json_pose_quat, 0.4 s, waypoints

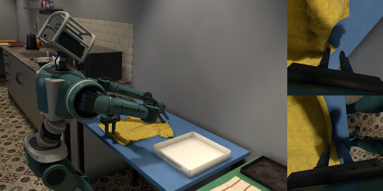R 288 -20 821, -1 0 -100, -100 0 1, 32. L 696 -64 829, 56 -33 -76, 82 10 56, 27. Base. Camera -413 -1198 1507, 59 74 -31, 79 -61 5
{"right": {"position": [0.288, -0.020, 0.821], "rotation": [0.003, 0.708, -0.706, -0.003], "gripper": 0.032}, "left": {"position": [0.696, -0.064, 0.829], "rotation": [0.336, 0.665, 0.662, 0.086], "gripper": 0.027}, "base": [0.000, 0.000, 0.000]}

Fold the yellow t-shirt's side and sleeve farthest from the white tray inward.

{"right": {"position": [0.283, -0.016, 0.867], "rotation": [0.001, 0.668, -0.744, -0.003], "gripper": 0.035}, "left": {"position": [0.696, -0.055, 0.889], "rotation": [0.304, 0.709, 0.630, 0.093], "gripper": 0.030}}
